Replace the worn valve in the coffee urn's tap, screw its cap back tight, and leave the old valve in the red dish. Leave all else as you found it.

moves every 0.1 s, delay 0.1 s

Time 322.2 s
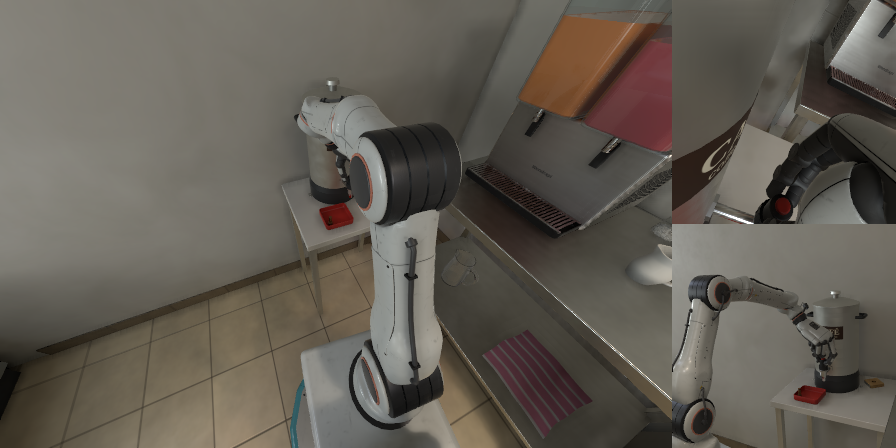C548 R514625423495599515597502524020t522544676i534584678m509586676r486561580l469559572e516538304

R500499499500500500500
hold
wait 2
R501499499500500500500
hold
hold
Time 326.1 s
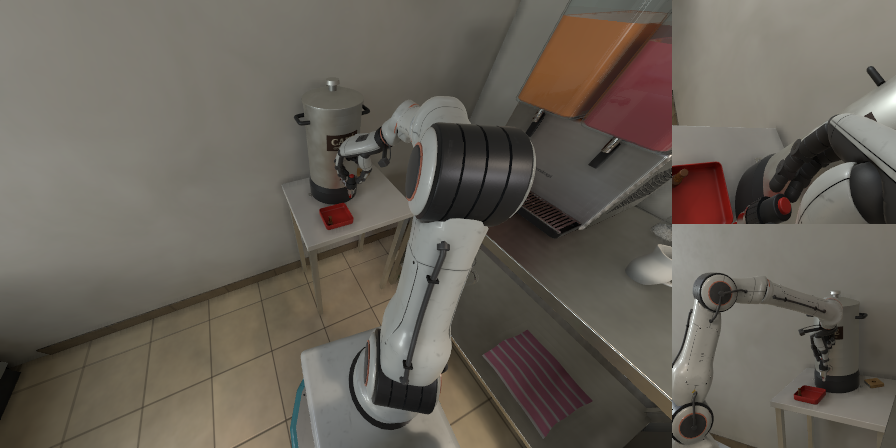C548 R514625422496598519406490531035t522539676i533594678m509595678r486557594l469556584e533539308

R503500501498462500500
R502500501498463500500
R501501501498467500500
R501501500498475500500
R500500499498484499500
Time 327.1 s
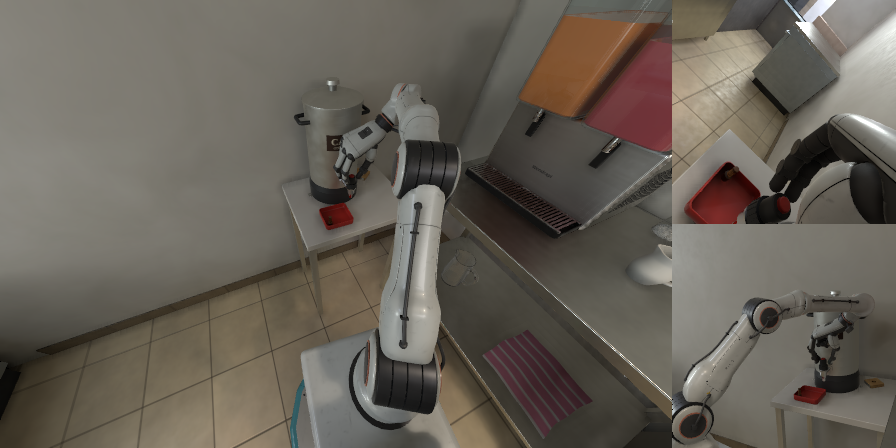C548 R514625423484598510411490456035t522539676i533594678m509595678r486557594l469556584e536557333

Rt500504500i500494500m500495500
Ri500494500m500495500
Rt500504501i500494500m500495500
Rt500503501i500498500m500495500
Rt500504500m500499499
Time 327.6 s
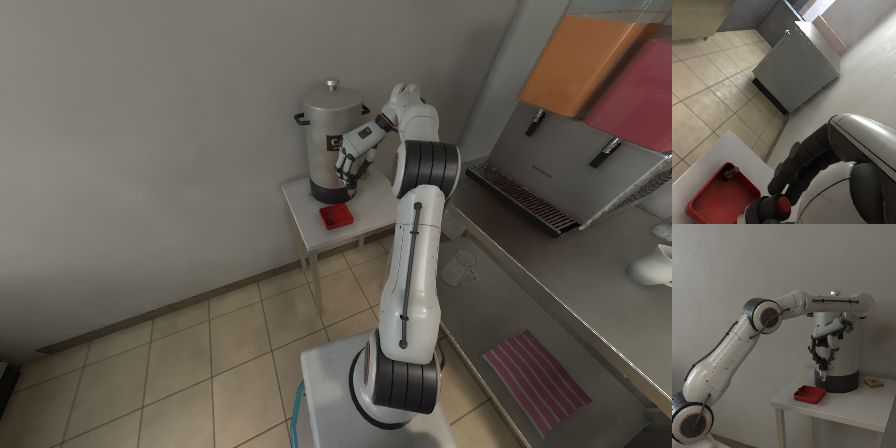C548 R514625422484598510410490457024t522543677i534588679m509589678r486557594l469556584e536557333

Rt500503499m500500499
Rt500507498i499494498m500496498r500500499
Rt500512497i499491498m500492498r500500496l501501497
Rt501515496i499489497m500490497l501501496
Rt501513497i499491498m500493498r500500496
R501499499500503500500t501514496r500500496l501501497
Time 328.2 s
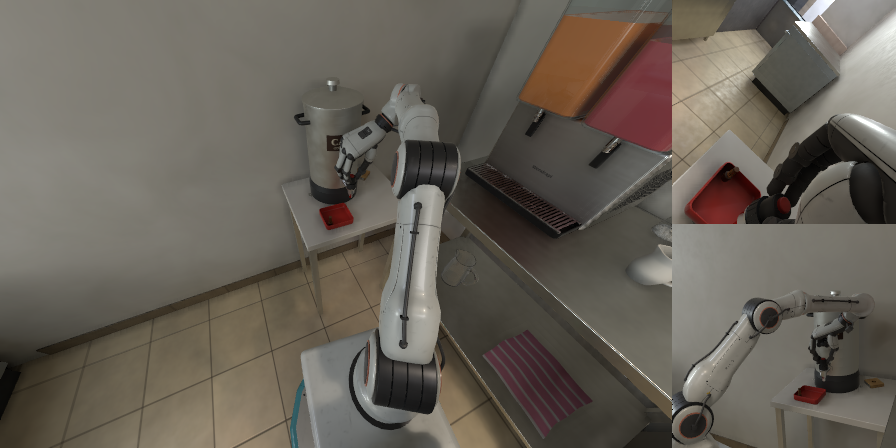C548 R514625422484598510410490457021t522545677i534587679m509587678r486557590l470557581e536557333

R501499498500508500500t501515495i498491497m499492497r500500496l501501497
R500499498500517500500t501516495r500501496l501501497
R500499498500527500500t503517495i498490496m499491496r500501496l500501497
R500499497501534500500i498490497r500501496l500500497
R499499497502538500500r499501496l500501497
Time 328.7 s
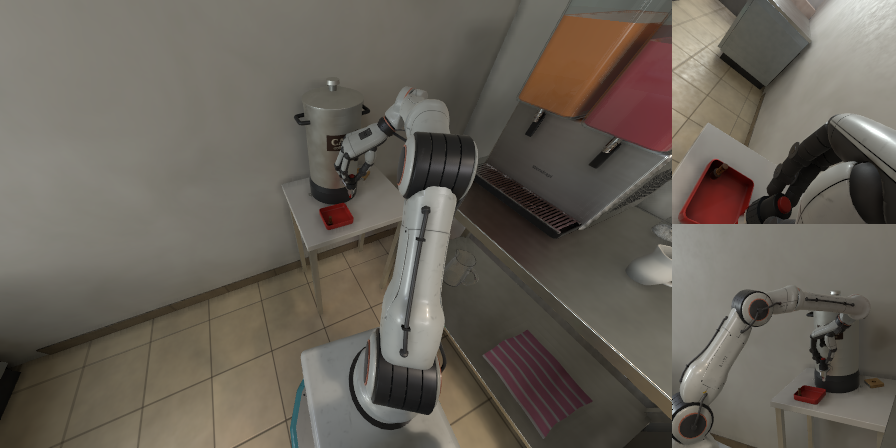C548 R514625422489599513401490487020t521546676i534587678m509587678r486558584l470558576e536550325

R499499497502539501500
R499499497501541501500r499501497l500501498
R499499498501540501500
R499499498501539502500r500502498l500500498
R500499498500537504500
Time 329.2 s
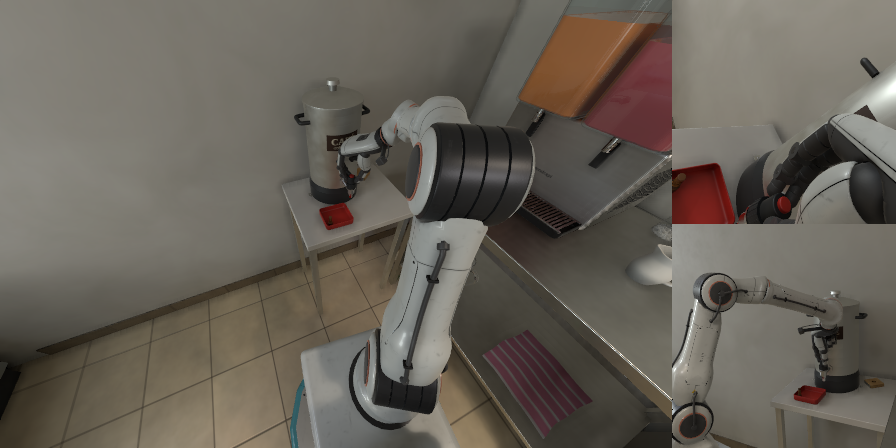C548 R514625422499599516419490557020t521546676i534587678m508587678r486559580l469559573e531536301

R500499498500534506500
R501499499500531507500
R501500499499527507500
R501499499499523506500
R500499499499520504500
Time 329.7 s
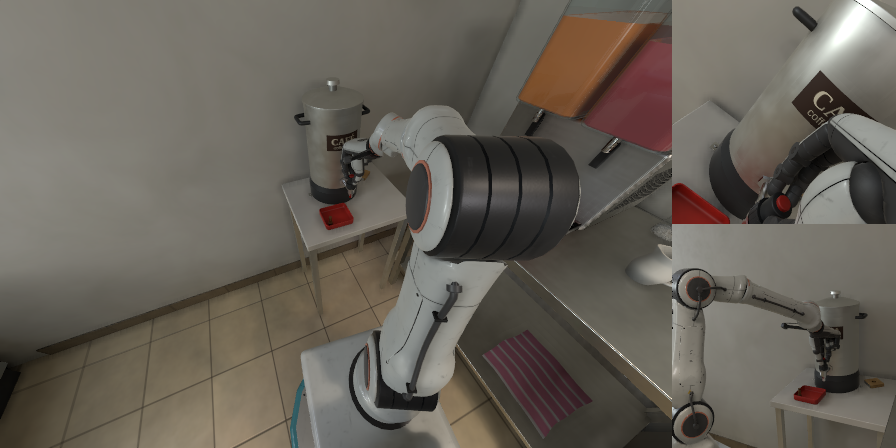C548 R514625422496599514470486594020t521546676i534587679m508587678r486560579l469559572e527532286

R500499499498518503500
R500500499498517503500
R499500500498516503500t503515496i498488496r499501500
R499500500497516502500
R499500500497517501500
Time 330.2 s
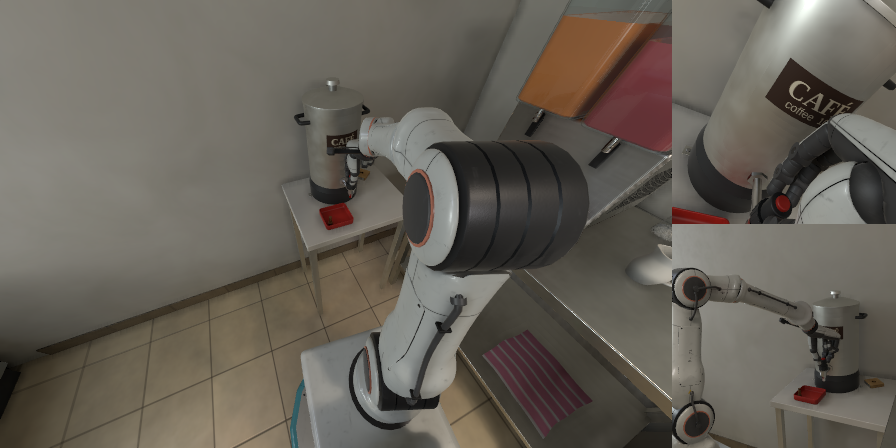C548 R514625422495599511502490599020t521546676i534587679m508587677r485561579l469559572e526532284

R499500499497518501500
R499500499496520501500
R499500500496524501500
R499500499497527501500
R499500499497534501500t503517495m500493498
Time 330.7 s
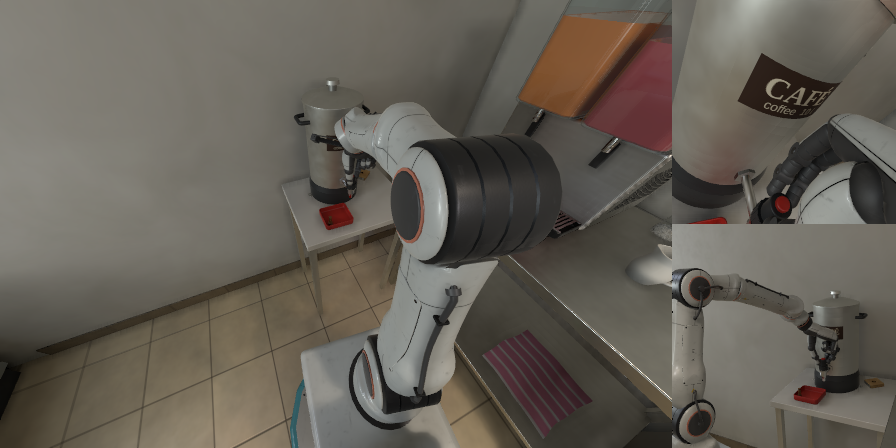C548 R514625422496600507538495593020t521546676i534587678m508586677r485561579l469559572e524532287

R499500499498541503500
R499501499500545504500
R499501499501543505500
R499500498502536506500
R500500498502525505500
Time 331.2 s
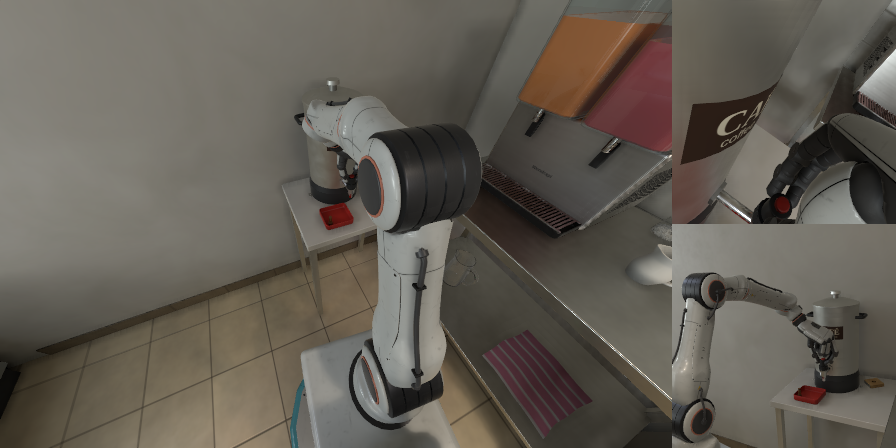C548 R514625422495599511591500541020t521545676i534586678m508586677r485561580l469559572e518536299

R499500499501514503500
R499500499t504518495m500495499
hold
hold
Rt502509497i499495498m500497499
R499500499500499501500t499500500i500499500m500499500
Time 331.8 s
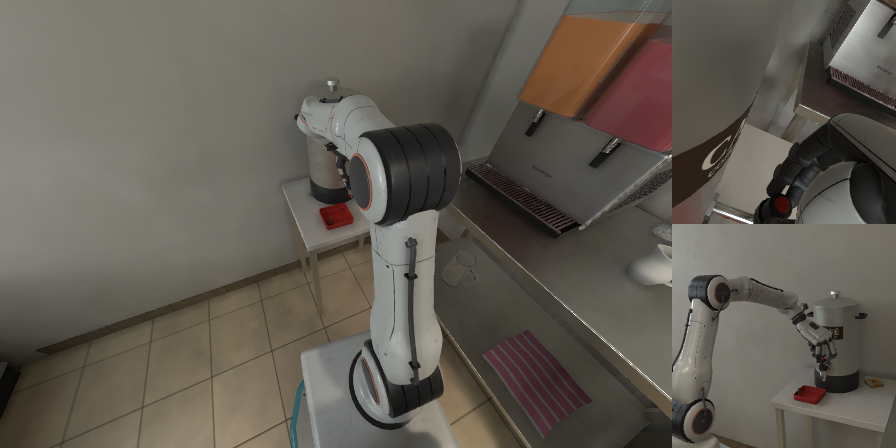C548 R514625422495599514597501524020t521545677i534586678m508586677r485561580l469559572e516538304

R499500499500498501500t500499500i500501500m500501500
R499500499500498501500t500499500i500502500m500502500
R499501499498494500500t500498500i500502500m500503500
R499500499497488498500t500498500i500503500m500503500
R500499500497476496500t501495500i499507500m500506501r500500504l501498505
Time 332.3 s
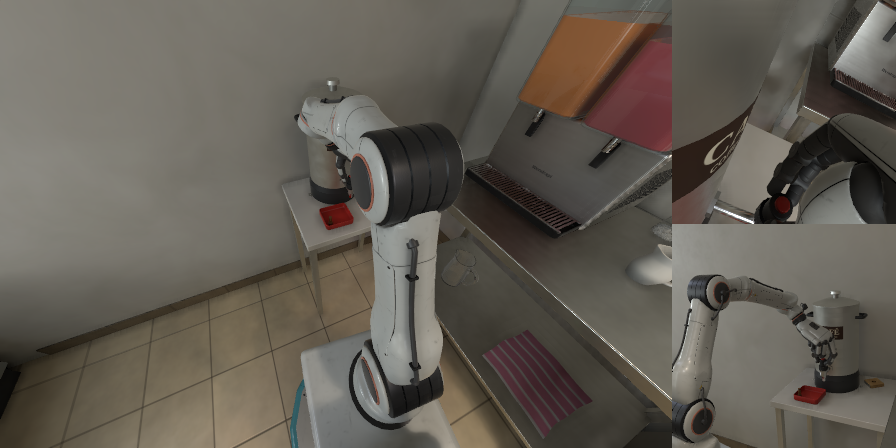C548 R513626422495599512595501532025t520542677i535589678m508589677r485561580l469559572e517537302

R500499500497464495500t501497500i499507500m500507501r500499506l500498504
R501499498498457495500i499504500r501495507l501497508
R501498498500454496500m500501500r500498508l501499505
R501498498503460498500i500499500r500501505
R502498498504467500500r500501505l501500502
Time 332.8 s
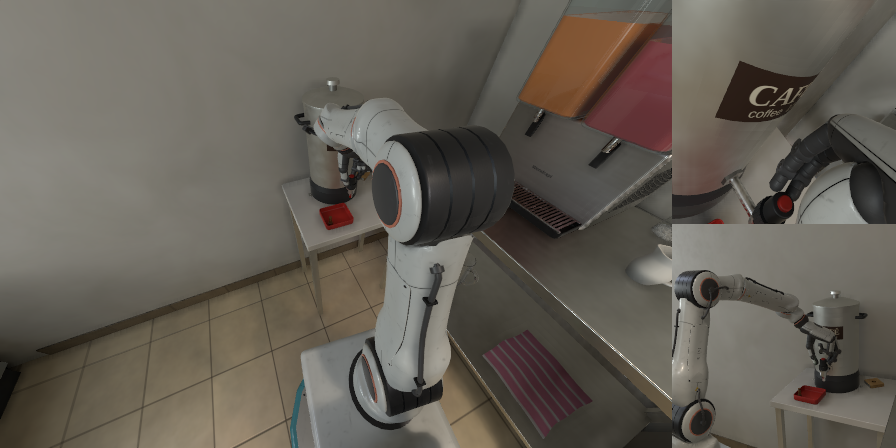C548 R513626422498600504550497587035t521539677i533595678m508596678r486557589l469556580e523533290

R502498497504473500500m501499500l500500502
R502498498505478500500l500500502
R502499498504481501500m500499500r500499502l500500503
R502498499504483501500l501500502
R502498499504484500500
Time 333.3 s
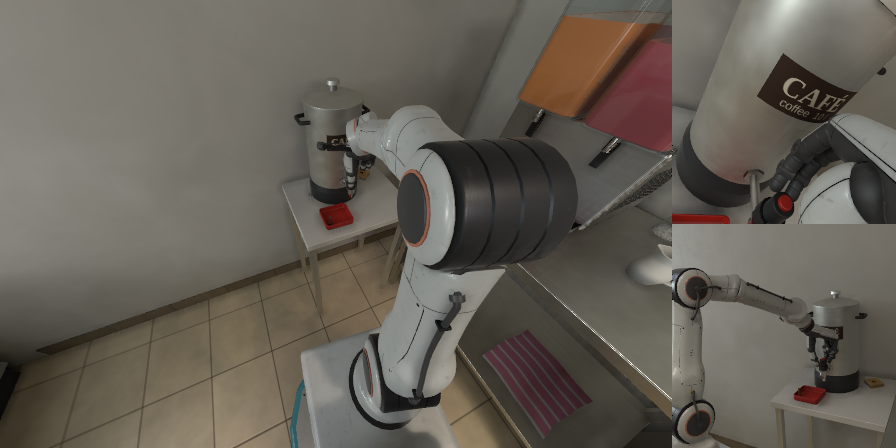C548 R513626422496599509505491599034t521539677i534595678m509594678r486557593l469556584e526532284

R502499499503485499500
R501500499503485498500
R501500499503483497500
R501500499502481497500
R500499499502479496500
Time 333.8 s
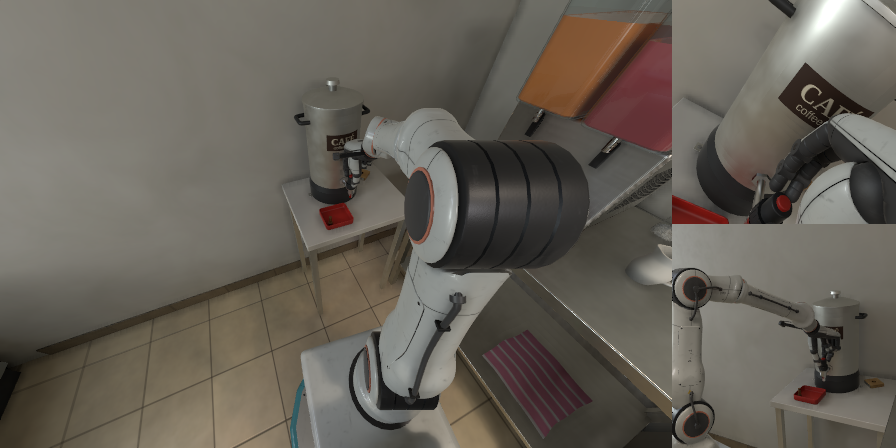C548 R514626422497599514477486596034t521539677i534595678m509594678r486557594l470556584e527532285

R500499499502476494500
R500498499502473494500
R500499499502470494500
R501499500501466495500
R501500500500463496500
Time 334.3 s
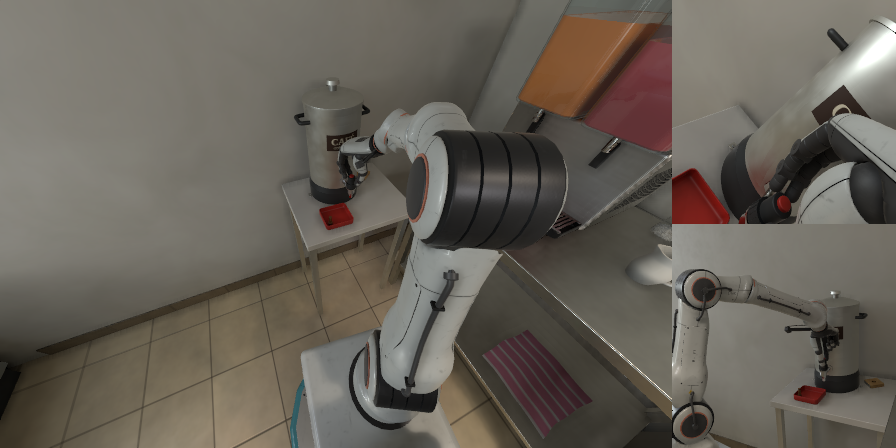C548 R514625422501598518434487574034t521539677i534595678m509594678r486557594l470556584e529533291

R502500500500462498500
R503500500500460500500
R504500501499461500500
R503501501498461500500
R502501500497463500500
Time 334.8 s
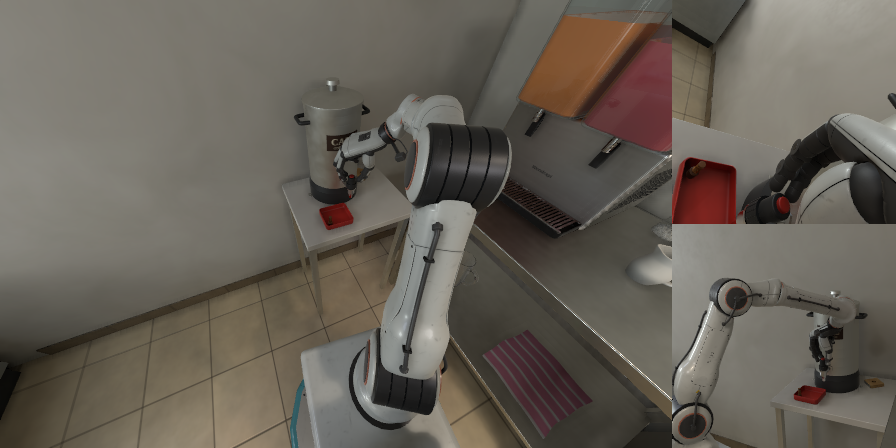C548 R514625422491598518400490502034t521539677i534595678m509594678r486557594l470556584e535545318

R501501500497467500500
R501500500498475500500
R500500500498485499500
R500500499498493499500
hold
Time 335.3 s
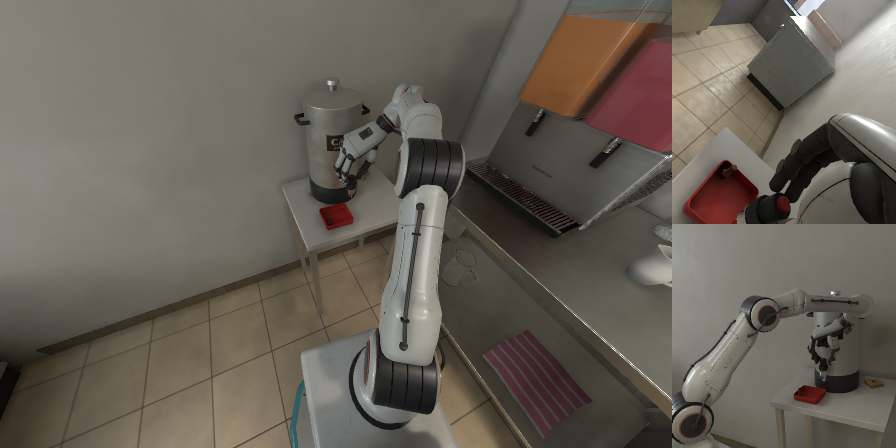C548 R514625423484598511410490458034t521539677i534595678m509594678r486557594l470556584e536556332

hold
hold
hold
Rt500502500i500497500m500499500
Rt500505500i500494500m500496500
Rt500505500i500494500m500496500
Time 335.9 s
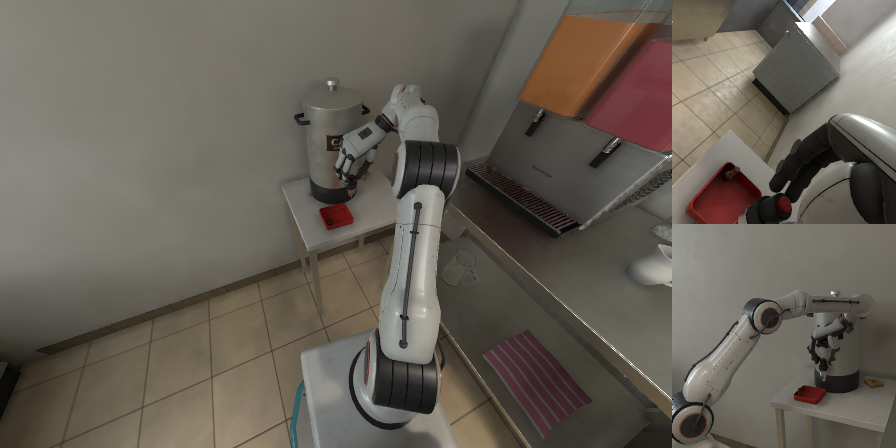C548 R514625422484598510411490457032t521540677i534593678m509594678r486557594l470556584e536558333

Rt500505500i500494500m500495500
Rt500504500i500498499m500495500
Rt500499500
Rt500505499i499495499m500499499r500500499
Rt501512497i499492499m500496498r500500496l500500497
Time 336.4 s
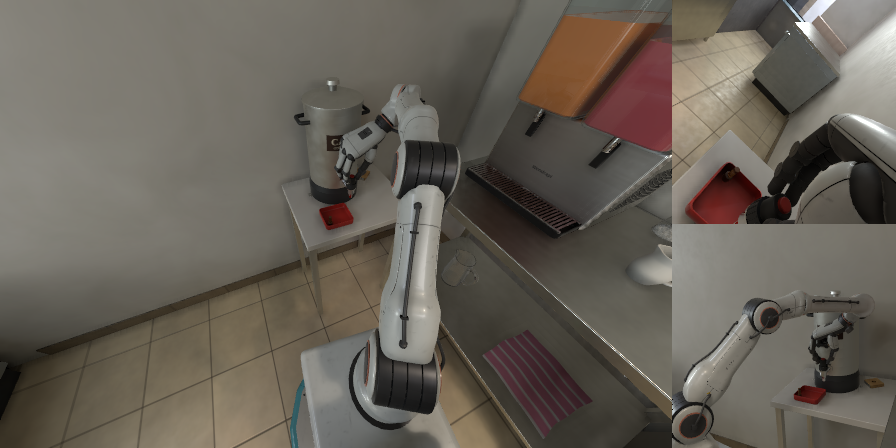C548 R514625422484598510410490457024t521543677i534589678m509588678r486557594l470556584e536558333

Rt501513496i499492498l501500496
R500499499500503500500t501513497i499491498m500494498r500500496l501501496
R500499499500508500500r500500496l501501496
R500499498501517500500t501514496r500500496
R500499498501527500500i498491497m500493497r500501496l500501497
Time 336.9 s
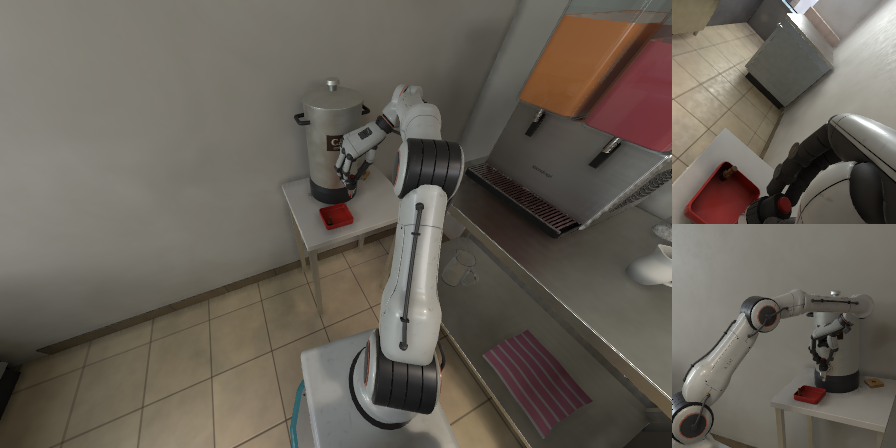C548 R514625422485598510407490465021t521545677i534587679m509588678r486557588l470557579e536556331

R499499497501534500500t503516495i498490497r500501496l500501497
R499499497501538500500t503517495m499491497r500501496l500501497
R499499498501539500500i498490497m499492497r499501496l500501497
R499499498502540500500r499501497l500501497
R499499498502540501500t504518495r499502498
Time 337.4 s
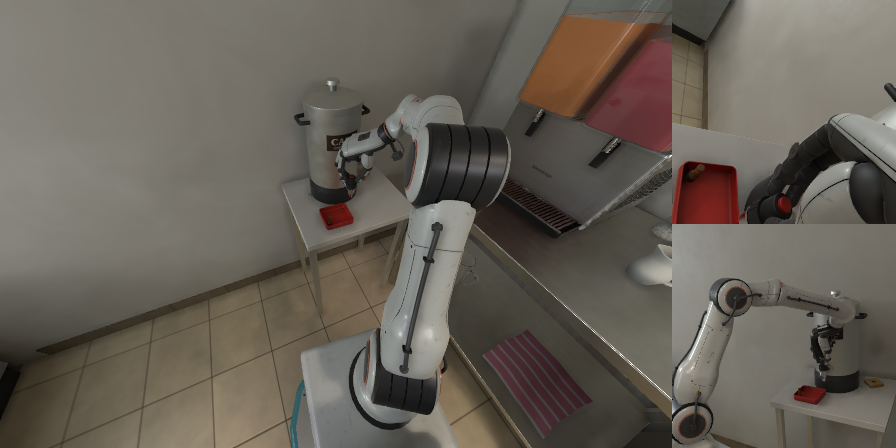C548 R514625422497599516408491538020t520546676i534587679m508588678r486558581l469559574e532538305

R499499498501539503500
R500499498500536504500r500502499
R500499499500534506500
R501499499500530507500
R501499499499527506500
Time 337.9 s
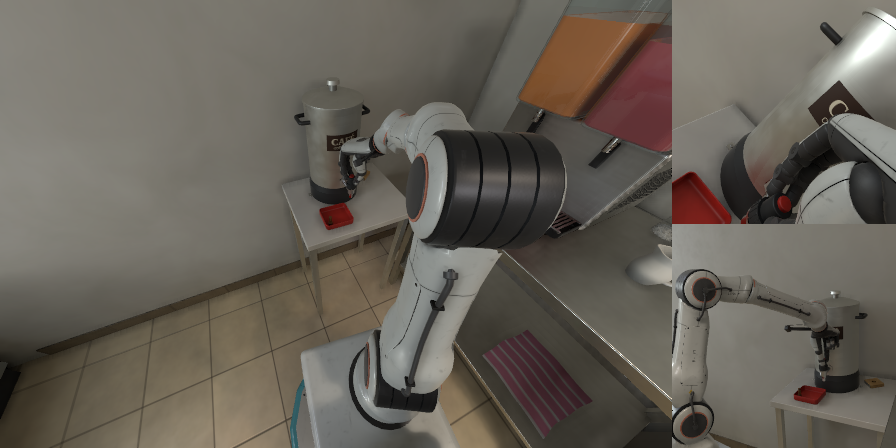C548 R514626422498599515453486587020t520546676i534587679m508588678r486560580l469559572e528532288

R500499499499523505500
R500499500499520504500t504516495i497488496r499501499
R500499500498518504500
R500499500498516503500
R500499500498516502500
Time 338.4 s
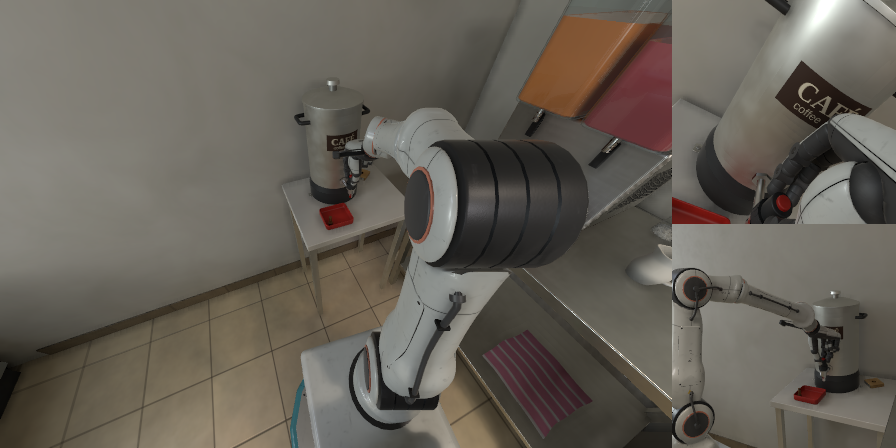C548 R514626422495599512490488599020t521546676i534588679m508587677r485561580l469559572e527532284

R500499500497516502500
R499499500497517501500
R499500500497518501500
R499500500497520501500
R499500500497524501500
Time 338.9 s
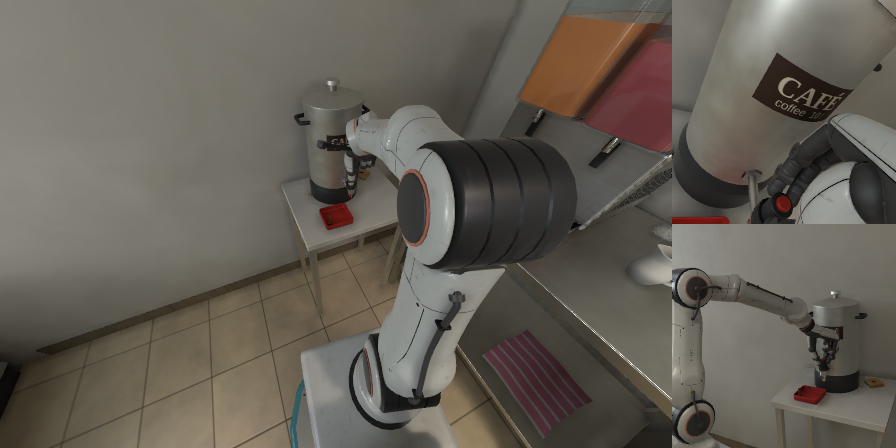C548 R514626422496600508519493598020t520546676i534587679m508587677r485561580l469559572e525532285

R499500499496528501500
R499500499497534501500
R500500499498540502500
R500500499499544504500
R500500499501544506500
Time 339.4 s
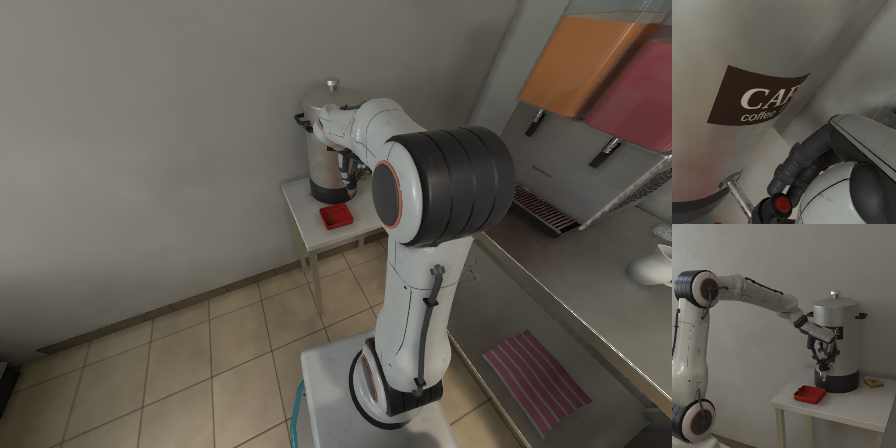C548 R514626422497600507573498568020t521545676i534587679m508586677r485561580l469559572e521534293

R500500498503537506500t504518495m500495499
R500500498502525504500
R500500498501514503500
hold
hold
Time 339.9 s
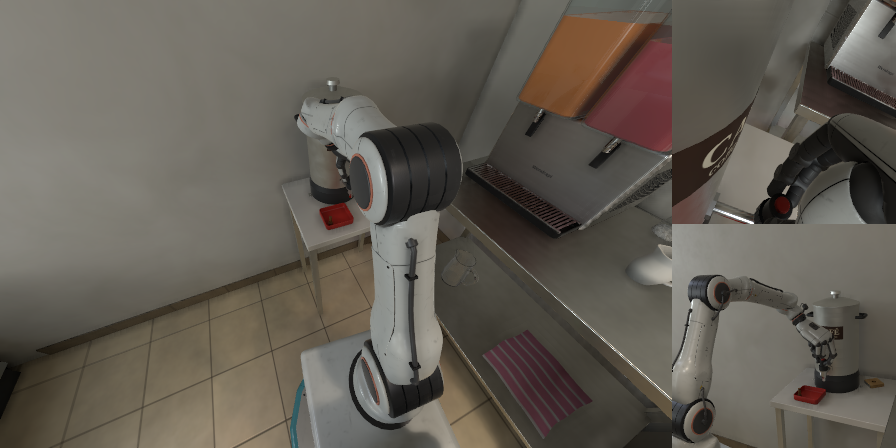C548 R514626422495599515597502524020t520545676i533586678m508586677r485561580l469559572e516538304

hold
hold
R499500498
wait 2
Rt504514497i499491498m500496499
R500500498500499501500t501505499i500497499m500499500
R500500498500498501500t500499500i500501500m500501500
R500500499500498501500i499501500m500501500
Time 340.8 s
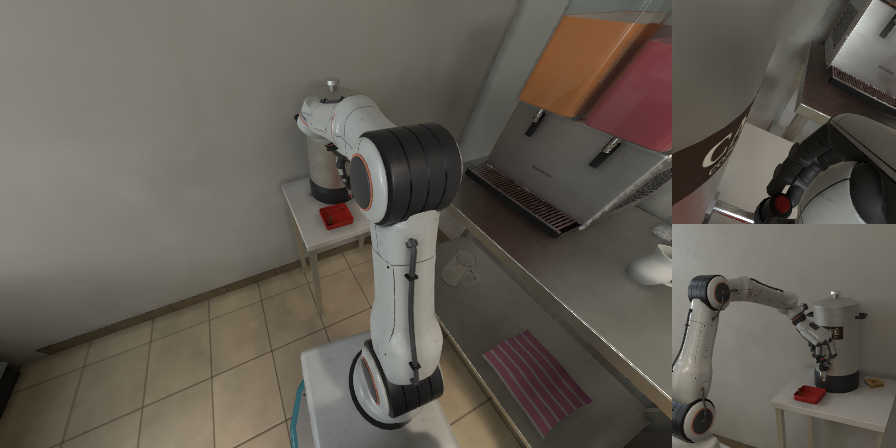C548 R513626422494599514597502526022t521545677i534588679m508588677r485561580l469559572e516538303

R500500499499495499500t500498500i499501500m500502500
R500500499498488498500t500498500i499502500m500502500
R500499500497475496500t500494500i500506499m500506500r500499502l500499502
R500498500497464494500t500495500i500506499m500507501r500498506
R500498499498456495500i500504499m501506501r500498505l501497507
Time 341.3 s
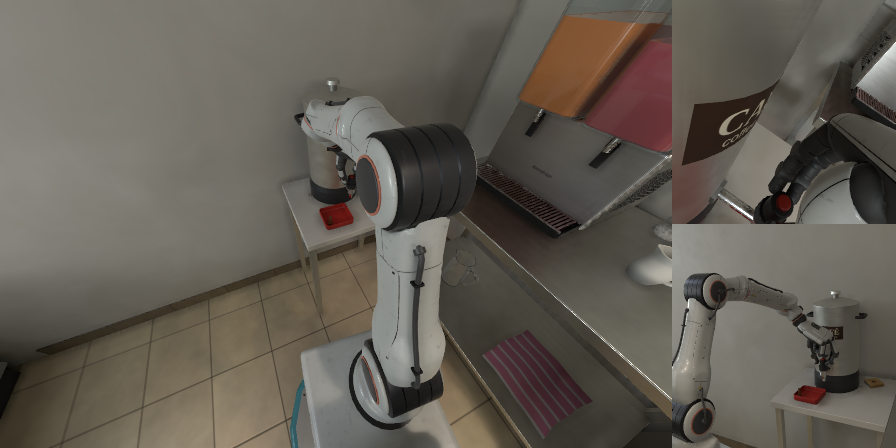C548 R513626422497600507581499558033t521539677i534594678m508594677r485560582l468558574e519535298

R501498498500454496500t501500500i500501500m501501501r500498509l501499504
R502498498503460498500i500499500l502497505
R502498498504468500500m500498500r500499507l501498504
R502497499505474500500i500499500r500500503l501498504
R502497499505477500500r500500503
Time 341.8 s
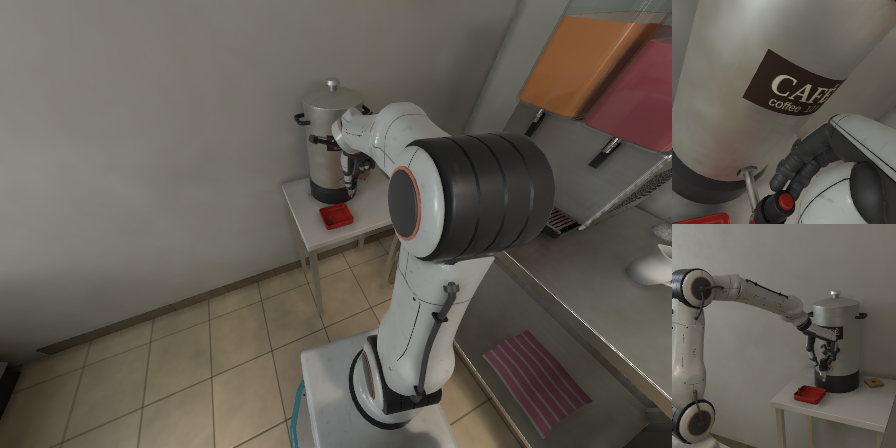C548 R513626422497600506529495596034t521539677i534595678m509595678r486557592l470555581e524532288

R502498498505480500500l501501502
R503499499504483500500
R502499499504484500500l500501502
R502499499503485499500
R502498499503485498500
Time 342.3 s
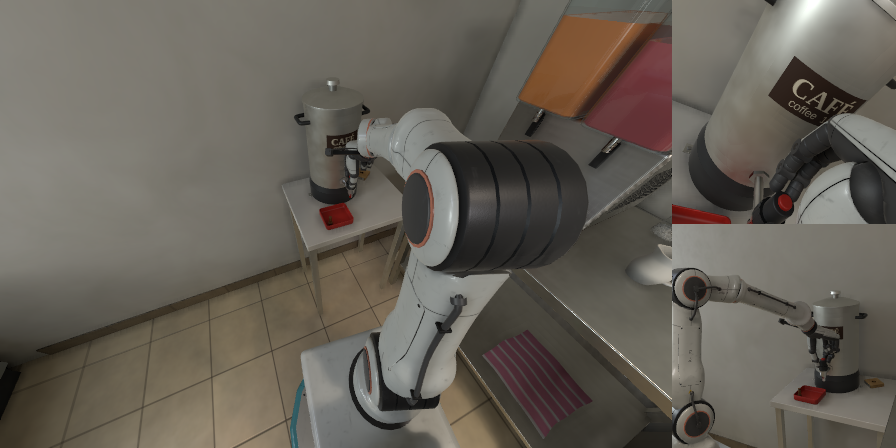C548 R514626421496599512490488599034t521539677i533594678m509594678r486557594l470555584e527532284

R501498500503483498500
R500500499503481497500
R500500499502479495500
R500499499502476494500
R500498500502473494500
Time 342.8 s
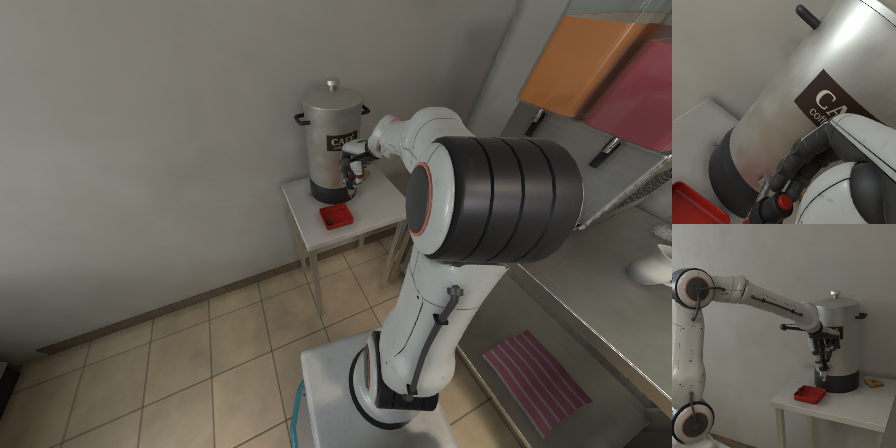C548 R514626422500599516453486587034t521539677i533594678m509594678r486557594l469555585e528532287

R501499500502470494500
R501499499501466494500
R501500499501463496500
R502500500500461498500
R503500501499460500500
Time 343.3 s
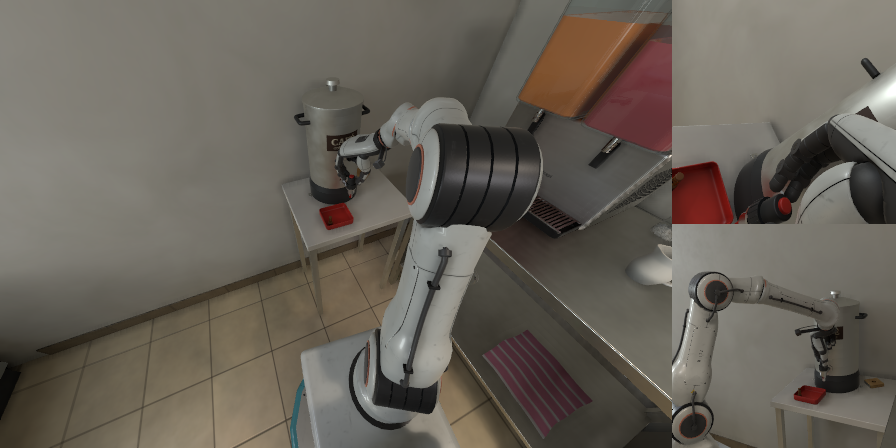C548 R514625422498598520408490539034t521539677i533594678m509594678r486557594l469555585e532537303

R503500501498461500500
R503501501498461500500
R503501500498463500500
R502500500498466500500
R501500500498475500500
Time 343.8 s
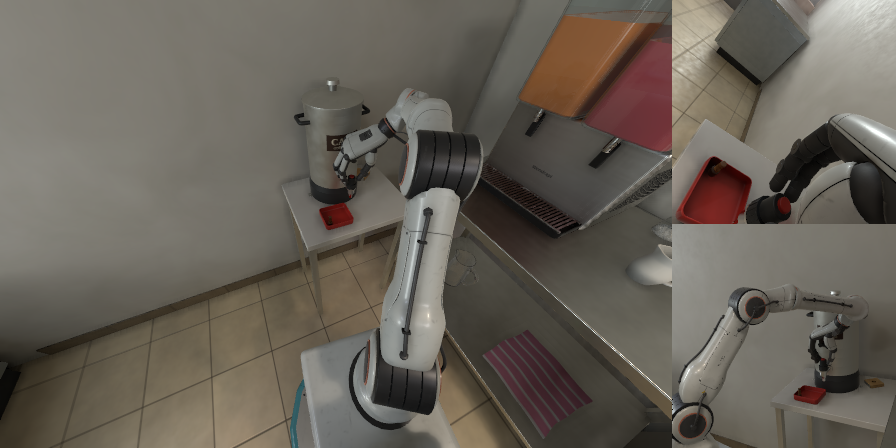C548 R514625422486598515404490475034t521539677i534594678m509594678r486557594l469555585e536548323

R500501500498485499500
R500500499498493499500
hold
hold
hold
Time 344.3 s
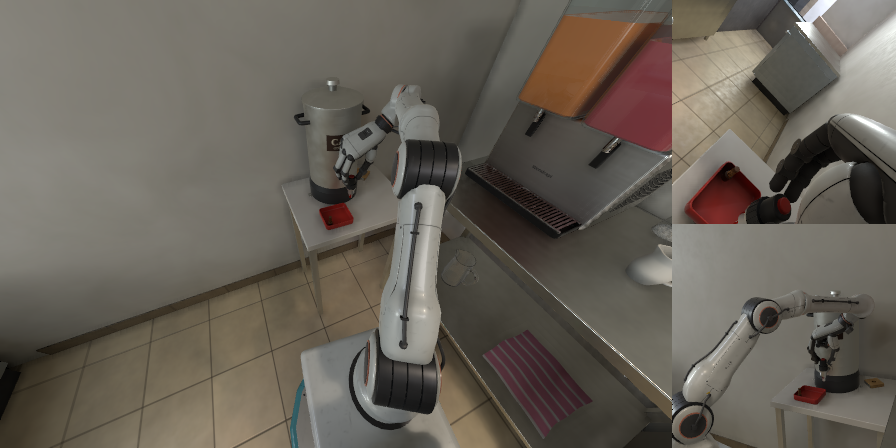C548 R514625422484598510411490456034t521539677i533594678m509594678r486557594l469555585e536557333

Rt500502500i500498500m500498500
Rt500505500i500495500m500494500
Rt500505500i500495500
Rt500505500i500495500m500494500
Rt499500500i500495500m500498500
Ri500495500
